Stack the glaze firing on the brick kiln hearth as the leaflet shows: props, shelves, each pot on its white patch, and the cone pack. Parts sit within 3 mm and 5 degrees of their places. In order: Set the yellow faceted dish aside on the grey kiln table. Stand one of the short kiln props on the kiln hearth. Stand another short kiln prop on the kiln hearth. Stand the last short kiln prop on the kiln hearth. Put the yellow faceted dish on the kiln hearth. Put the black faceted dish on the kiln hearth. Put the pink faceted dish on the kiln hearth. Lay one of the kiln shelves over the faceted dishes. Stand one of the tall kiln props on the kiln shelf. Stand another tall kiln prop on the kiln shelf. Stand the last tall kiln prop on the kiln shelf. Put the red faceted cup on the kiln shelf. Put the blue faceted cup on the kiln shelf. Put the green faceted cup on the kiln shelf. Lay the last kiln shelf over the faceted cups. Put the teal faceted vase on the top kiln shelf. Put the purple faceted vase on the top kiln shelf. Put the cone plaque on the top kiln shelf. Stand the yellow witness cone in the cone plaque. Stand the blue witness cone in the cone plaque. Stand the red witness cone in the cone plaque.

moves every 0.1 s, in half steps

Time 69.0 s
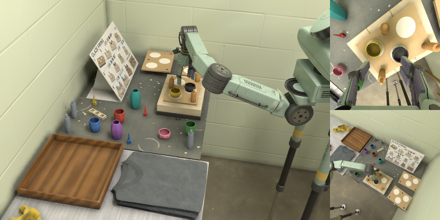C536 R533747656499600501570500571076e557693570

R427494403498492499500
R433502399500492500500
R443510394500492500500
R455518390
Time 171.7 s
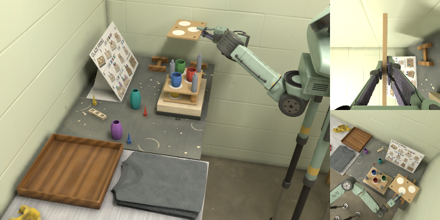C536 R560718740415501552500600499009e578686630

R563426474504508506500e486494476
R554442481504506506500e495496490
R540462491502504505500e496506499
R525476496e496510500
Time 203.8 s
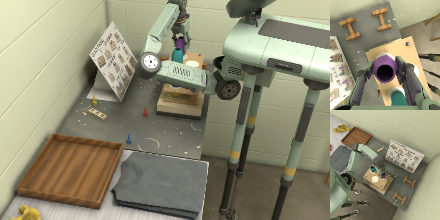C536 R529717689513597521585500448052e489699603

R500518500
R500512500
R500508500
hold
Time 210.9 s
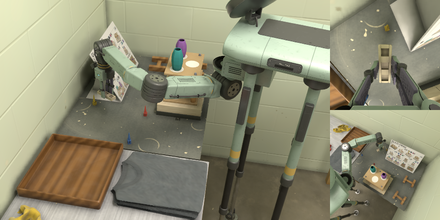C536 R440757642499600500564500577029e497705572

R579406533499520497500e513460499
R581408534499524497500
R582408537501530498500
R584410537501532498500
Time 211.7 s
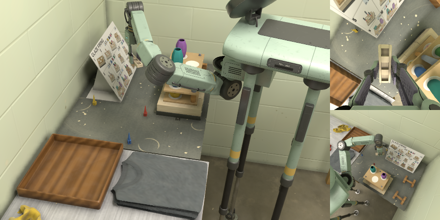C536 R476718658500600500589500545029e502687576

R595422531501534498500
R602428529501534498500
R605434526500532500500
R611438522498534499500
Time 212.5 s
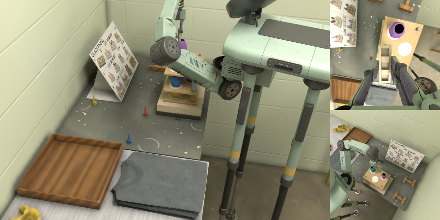C536 R523694666499600500600501497029e507672587

R605538511500524496500
R589566512501520496500e468528535
R571584511501514498500e461538537
R548586509501508498500
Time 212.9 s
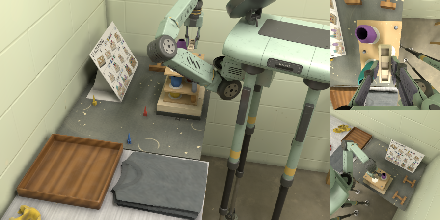C536 R542706669499600500598501483029e503675593

R526578503501504498500
R508558501
R502538501e481528506
R500518500e480528514
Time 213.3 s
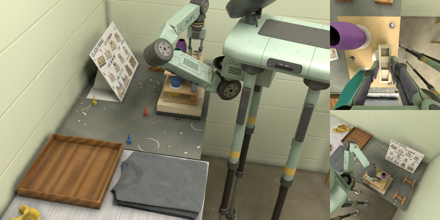C536 R545719669500600500598500481029e499680594

R500508500e484524515
Re489516513
hold
hold
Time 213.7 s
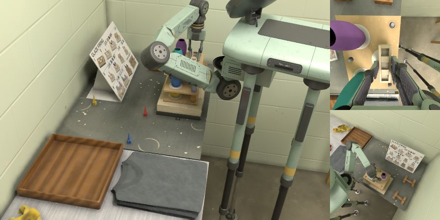C536 R545720669500600500598500481029e497683597

hold
R500506500
R500514500498500499500
R500522500
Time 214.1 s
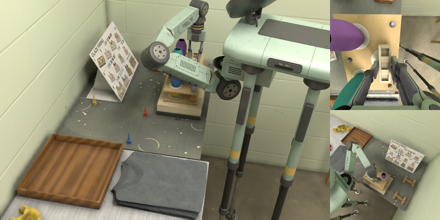C536 R545722669500600500598500481029e497684597

R499526502
R499524502
R500520500
R500514500
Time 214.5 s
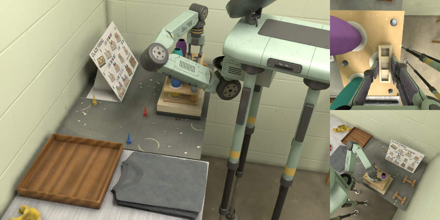C536 R545727669500600499598500481029e496685597

R500508500
hold
hold
R500500500498500499518
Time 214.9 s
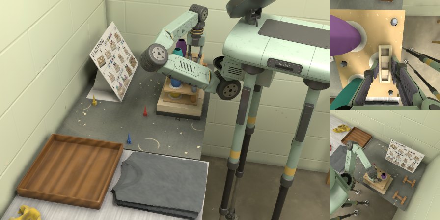C536 R545728669500600500598500481029e495686597

hold
hold
hold
hold
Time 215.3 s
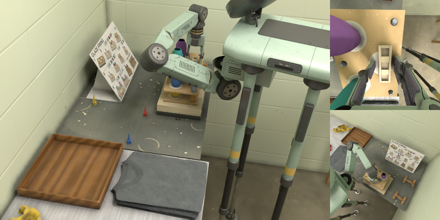C536 R545728669501600499598499481047e495686597

hold
R500494500
R500482500
R499458502502500501500
R501432503
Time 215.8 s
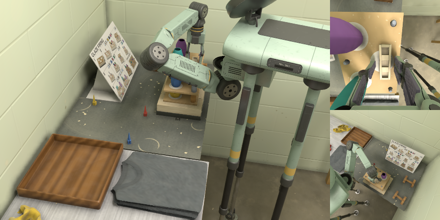C536 R545725669500600499598499481047e496684597

R500408500500490500500
R501388498496474500500
R492392499496458500500
R475414497496448500500e525464503
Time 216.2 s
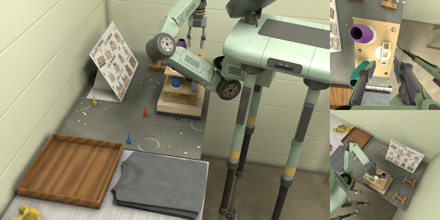C536 R545701669500600498600500498047e504673597

R455444496494442500500e512484496
R437470496492438497500e513490481
R430486493492434497500e512494473
R430496493494434498500e506500477
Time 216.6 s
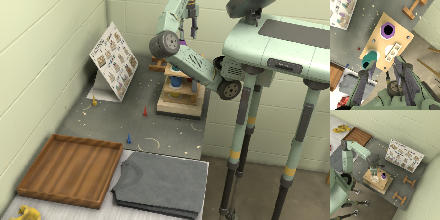C536 R533693668504600494591499542047e506670594

R432500494494436498500e504502478
R432504494494434498500e503502480
R432504494496436499500e505502481
R431506496497436497500e504502482
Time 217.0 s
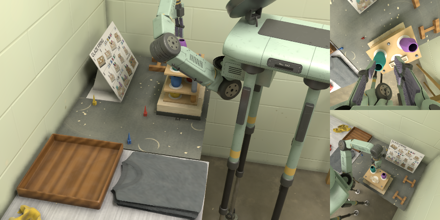C536 R518694667509599494561499579047e507671589

R429506495497434497500e504502484
R431508496497436497500e503502486
R432508494498436495500e500508487
R432508494500436496500e486522491
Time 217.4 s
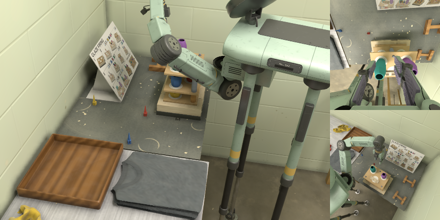C536 R503695666516599497517500599047e507672586

R431510496500436496500e488520491
R433510497500436494500e497510490
R433510497502436494500e491518490
R433510497503436497500e491518490
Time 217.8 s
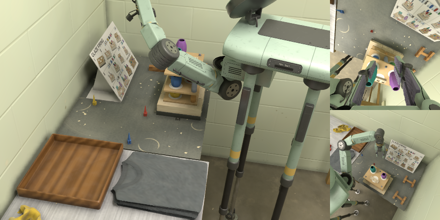C536 R489697665519598506469500595047e505676585

R431512496501436496500e500508487
R429512495503434497500e496512488
R431512496503436497500e489522490
R429516495506434496500e493516489
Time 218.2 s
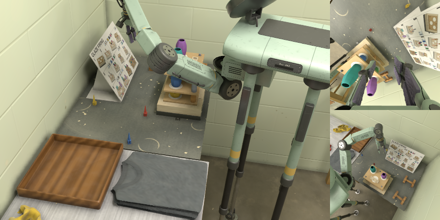C536 R474700664517597517428500569047e503680582

R423518495505436498500e502506490
R409520492505436498500e497506497
R396524492504446500500e479528511
R384530491504462501500e467536531
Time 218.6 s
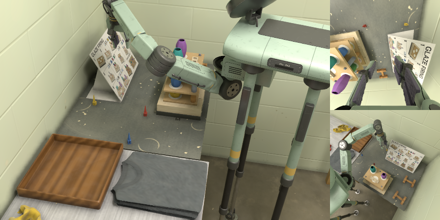C536 R454704662509596527405500531047e501683583

R378536491502478501500
R378538491
R390542492
R407544493
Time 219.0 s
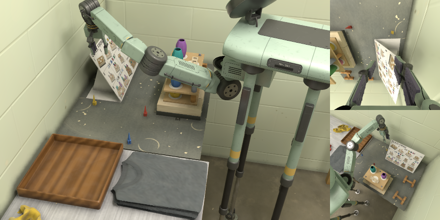C536 R429712660507596529402501521047e494689597

R434558495
R465582498
R485608499
R496618500
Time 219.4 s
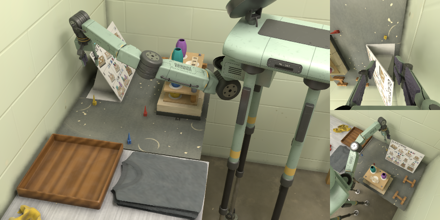C536 R420729659507596528402500521047e490698599

R499622502
R500620500
R500602500
R502584501
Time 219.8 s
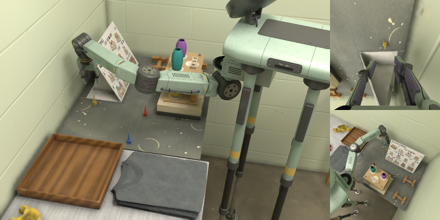C536 R419754659506596528402500521047e489710591

R500560500
R500540500
R501520498
R501508498
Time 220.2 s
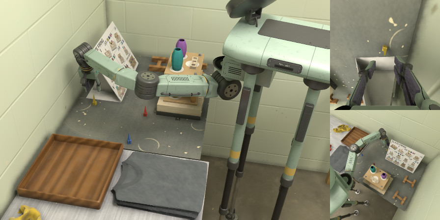C536 R420764659506596528402500521047e489714589

R500502500
hold
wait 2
R500508500500504500491
R500518500500510500500
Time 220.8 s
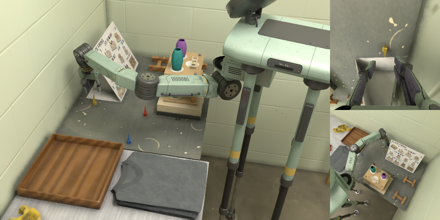C536 R420765659506596528403500522046e489715589

R500530500500522500500
R500540500500530500500
R502550501500524500500
R502552501
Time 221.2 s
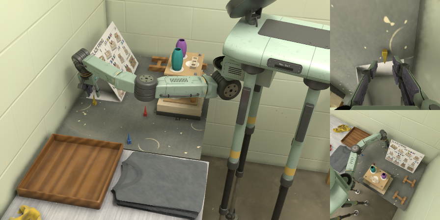C536 R420773659511596527408500539038e487719592

R501544498500502500500
R500536500
R500526500
R500516500
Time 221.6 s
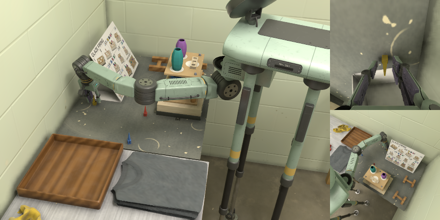C536 R420781659512596527408500540038e487723592

hold
hold
hold
R500500500500500500473
hold
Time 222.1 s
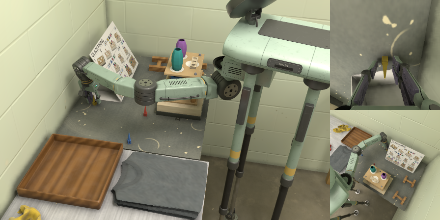C536 R420782659512596527408500540037e487724592

hold
hold
hold
hold
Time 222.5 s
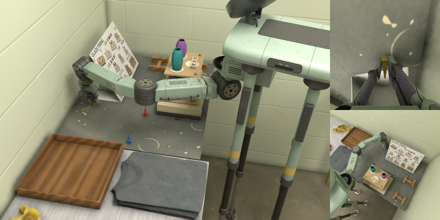C536 R420782659512596527408500540015e487724592

hold
R500500500500500500495
R500494500500500500504
R500482500
R500458500
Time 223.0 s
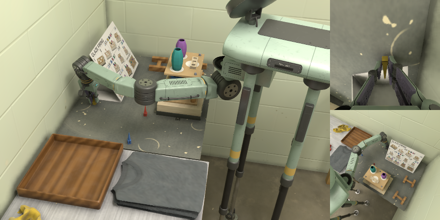C536 R420780659512596527408500540015e487723592

R500434500
R500410500
R500388500
R500376500
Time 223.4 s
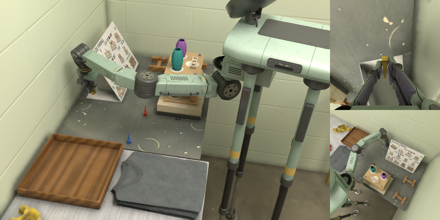C536 R420762659511596527408500540015e488714593

R500372500
R502372501
R504374501
R518382504
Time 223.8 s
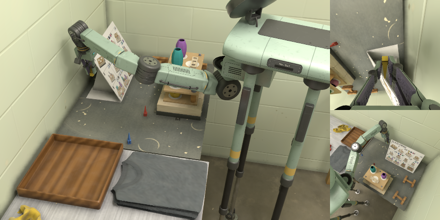C536 R420734659512596527408500540015e489700601

R544392508
R575414511500504500500
R602438512500512500500
R619460514501522498500e520486433
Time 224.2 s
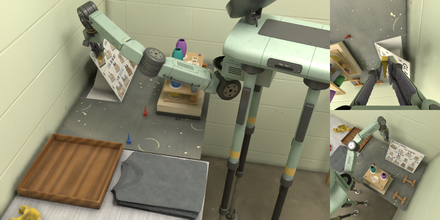C536 R434715661511596526410499543015e494690594

R624472516501532496500
R624476516500540496500
R624474516499546497500
R626470517501550498500
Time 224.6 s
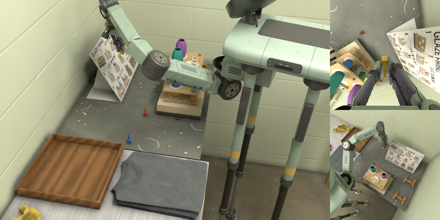C536 R461709665518596522424500566015e498688585

R626468517501550498500
R622468515499548497500
R623468513499550497500
R624468510501550498500e498494512
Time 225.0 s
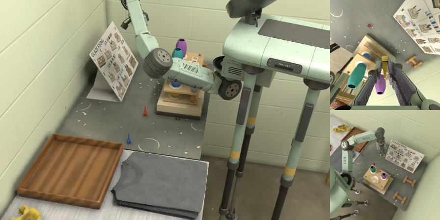C536 R487702668525596513453500588015e499685585

R626468506501550498500e496494516
R625470503499548497500e499490521
R628476500499550497500
R628490500501548496500
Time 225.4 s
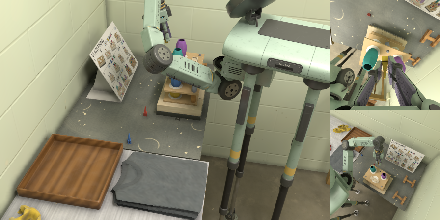C536 R514696669528596504486500599015e499682589

R626512499501546496500
R615538500499540497500
R600560501499530497500
R576568502501518496500e484524515
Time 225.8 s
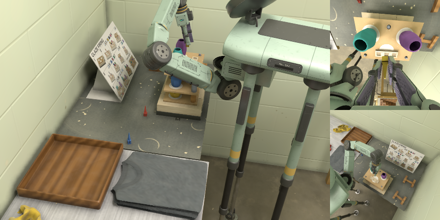C536 R536700669528596496513501599015e498682594

R551564502501510496500e484526509
R532552501e488522504
R513536500
R504520501
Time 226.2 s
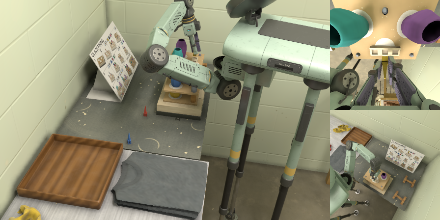C536 R546713669529596494519500598015e496686595

R500508500
R500504500
hold
hold
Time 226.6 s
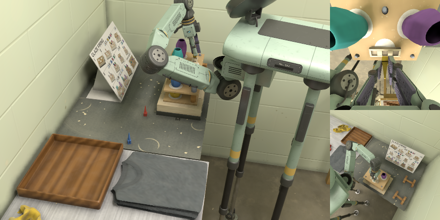C536 R546715669529596494519500598015e495687594

hold
R500506500
R499514502
R497524501
R498528499501500503500
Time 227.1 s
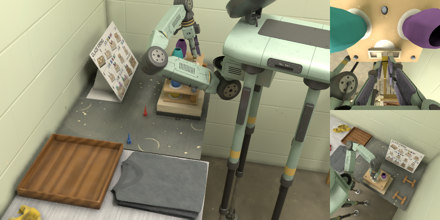C536 R545718669529596494519500598015e495688594

R501526498
R500520500500500500500
R500514500
R500508500
